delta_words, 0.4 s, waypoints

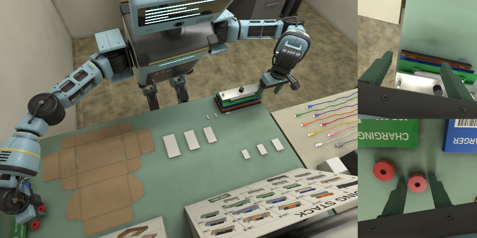R -530 852 118, 0 100 0, -54 0 84, 37. L 398 729 585, 0 100 0, -95 0 -30, 80. Base. Camera 867, 0 85 52, 100 0 0

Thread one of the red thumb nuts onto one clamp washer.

R right 0 tipaway 0 close 14 L right 0 tipaway 0
